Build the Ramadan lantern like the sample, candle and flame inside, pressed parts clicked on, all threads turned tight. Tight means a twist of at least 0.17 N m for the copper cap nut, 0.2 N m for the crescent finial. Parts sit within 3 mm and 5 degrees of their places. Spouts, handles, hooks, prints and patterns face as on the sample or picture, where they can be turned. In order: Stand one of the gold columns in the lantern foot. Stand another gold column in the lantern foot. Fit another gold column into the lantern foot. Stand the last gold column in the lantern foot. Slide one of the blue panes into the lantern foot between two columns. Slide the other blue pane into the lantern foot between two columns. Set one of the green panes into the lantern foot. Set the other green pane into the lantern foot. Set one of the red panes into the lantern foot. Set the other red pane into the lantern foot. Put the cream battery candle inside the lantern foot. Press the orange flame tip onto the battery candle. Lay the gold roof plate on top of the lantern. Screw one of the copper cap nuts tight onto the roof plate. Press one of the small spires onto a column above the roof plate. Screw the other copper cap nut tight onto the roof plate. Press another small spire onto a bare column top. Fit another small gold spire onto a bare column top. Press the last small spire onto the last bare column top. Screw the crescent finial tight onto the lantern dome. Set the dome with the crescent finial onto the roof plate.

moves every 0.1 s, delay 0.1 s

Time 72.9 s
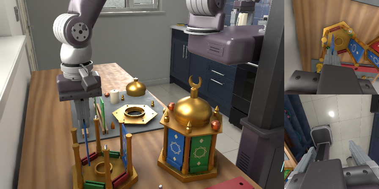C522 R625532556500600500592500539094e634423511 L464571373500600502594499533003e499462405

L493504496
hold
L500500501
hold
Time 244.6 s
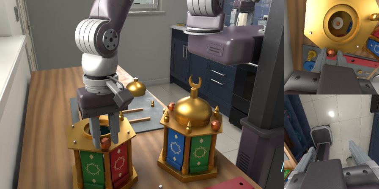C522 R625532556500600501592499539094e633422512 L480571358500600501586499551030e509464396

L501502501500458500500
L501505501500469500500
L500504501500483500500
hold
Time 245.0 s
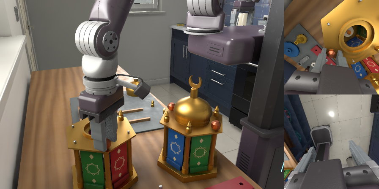C522 R625532556500600501592500539094e633422512 L480573358500600501541499591030e509465396

hold
hold
L501498501500500500470
hold
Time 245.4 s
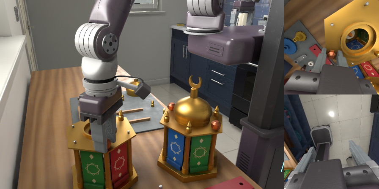C522 R625532556500600501592499539094e633422512 L480573358500600501536499593030e509466396

hold
hold
L501500501
L501504501
L501506501500503500500
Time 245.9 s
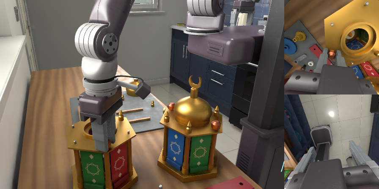C522 R625532556500600501592500539094e633422512 L480573358500600501536499593023e509466396

L501506501500507500500
L501506501500510500500
L501506501500511500500
L501506501500510500500
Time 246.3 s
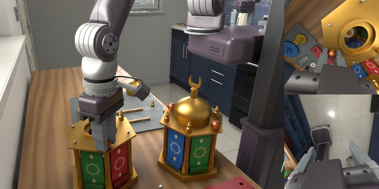C522 R625532556500600500592500539094e633422512 L480573358500600501545499590023e508466396

L501506501500507500500
L501506501500505500500
L500500500500499500500
hold
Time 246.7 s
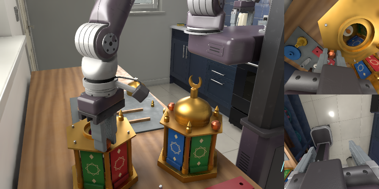C522 R625532556500600500592500539094e633422512 L480573358500600501551499586023e509466396

hold
hold
hold
L500500500500499500510
L500500500500499500508
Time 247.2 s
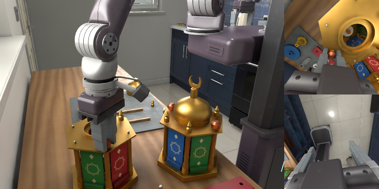C522 R625532556500600500592500539094e633422512 L480573358500600501550499587023e509466396

hold
hold
L501496501
L501492501
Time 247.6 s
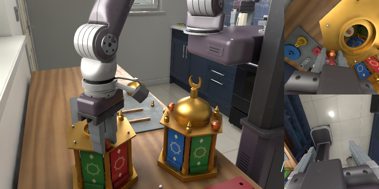C522 R625532556500600501592499539094e633422512 L480573358500600501549499587031e509466396

L501484501
L501474501
L500471510499501500500
L500478530
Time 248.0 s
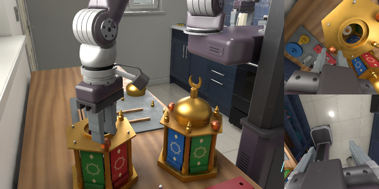C522 R625532556500600501592499539094e633422512 L480567358500600501549499587031e510462397

L500487546
L499494553
L499498556
L500500556501501500500
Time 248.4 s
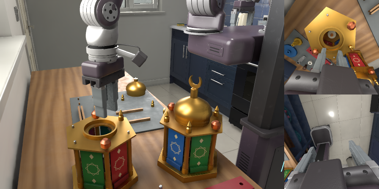C522 R625532556500600501592499539094e633422512 L479561374500600499550500587031e510451408

L500500556
L500500557501501500500
L500500557
L500500557501501500500
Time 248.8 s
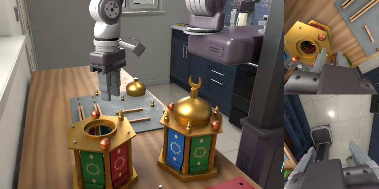C522 R625532556500600501592499539094e633422512 L478561401500600499551501586031e508445421

L500501556
L500505556
L500509556501501500500
L500513555
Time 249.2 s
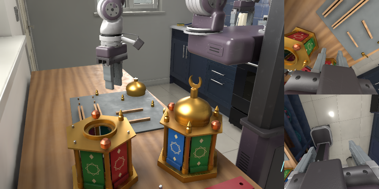C522 R625532556500600501592499539094e633422512 L477562425500600499552501586031e506442434

L500517553
L500522552502501501500
L500524551
L500525550501501500500
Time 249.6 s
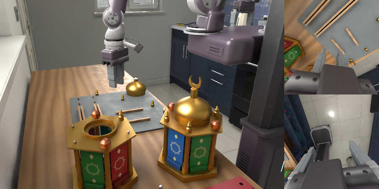C522 R625532556500600501592499539094e633422512 L477570447500600499553500585031e501446447

L500526550
L500526551
L500526550
L500526550502501501500
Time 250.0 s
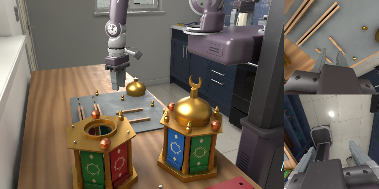C522 R625532556500600500592499539094e633422512 L476581468501600499553501585031e495456462

L501526549
L501525549501501500500
L500523546
L500520539
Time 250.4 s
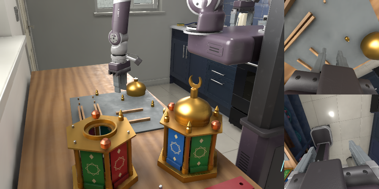C522 R625532556500600500592499539094e633422512 L475592489501600499554501584031e493467478

L501515529
L501510519
L501505511
hold
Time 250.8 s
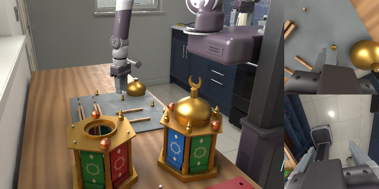C522 R625532556500600500592500539094e633422512 L475598500501600499554500584031e494475488

hold
hold
hold
hold
L500500498
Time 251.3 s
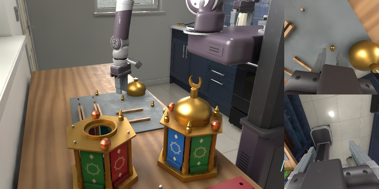C522 R625532556500600500592500539094e633422512 L475599500500600500554500584031e494476488

hold
hold
hold
L502503500500501501497
L504508501
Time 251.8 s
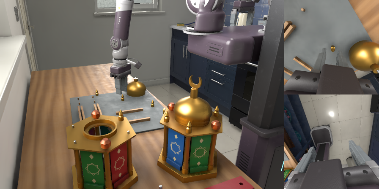C522 R625532556500600500592500539094e633422512 L475599500500600500554500584031e494476488

L504515501500501500500
L502520501
L501518500
L501511499
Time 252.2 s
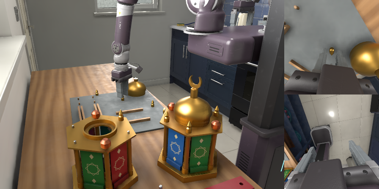C522 R625532556500600500592500539094e633422512 L476605501500600500556500583028e493482490

L501505499
hold
hold
hold
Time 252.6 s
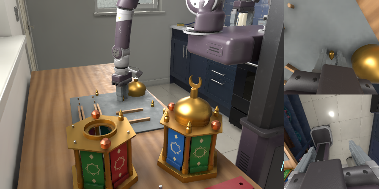C522 R625532556500600500592500539094e633422512 L476609501500600500556500583028e493485490

L501499499500500500472
hold
hold
hold
L501497499
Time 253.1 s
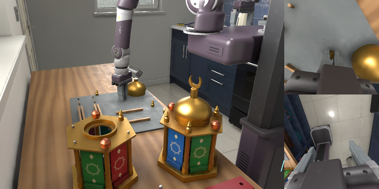C522 R625532556500600500592500539094e633422512 L476609501500600500556500583014e493485490

L501493498
L503489491
L506487480
L509485468
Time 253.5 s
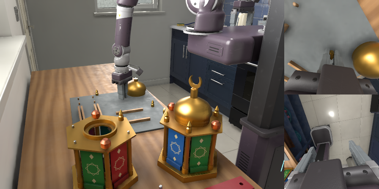C522 R625532556500600500592500539094e633422512 L476605498500600500556500583014e493482489

L511482459
L512480454500500500500e501478468
L513479452e507479464
Re500500500 L513478451e514480459
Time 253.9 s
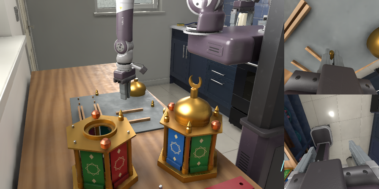C522 R625532556500600500592500539094e633422512 L480599483499600500556500583014e493473478

Re500499500 L513478451e520481457
L514479451e520481458
L514479450e516482460
L513480450
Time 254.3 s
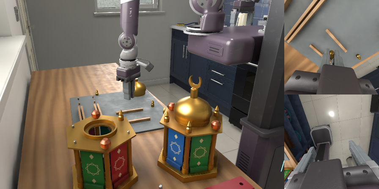C522 R625532556500600500592500539094e633422512 L487589460499600501556500583014e500464460

L513480450
L513480450
L514479450
L514479450
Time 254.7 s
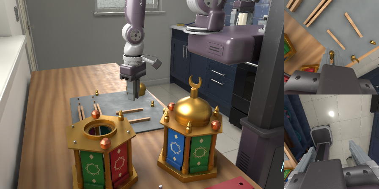C522 R625532556500600500592500539094e633422512 L493580440499600501556499583014e508456444

L514479450
L514479450
L514479450
L512480450
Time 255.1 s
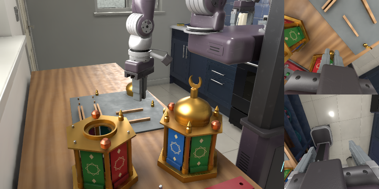C522 R625532556500600500592500539094e633422512 L498572422499600502556499583014e517449432

L511481449
L506484448
L498490447
L490497449498500499500
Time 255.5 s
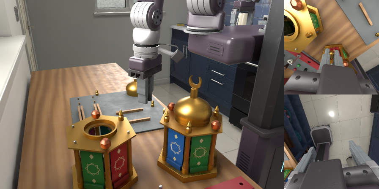C522 R625532556500600500592500539094e633422512 L502564398499600502556499583014e524445422

L482504451498500499500
L478508458
L478509466
L482507476499499500500
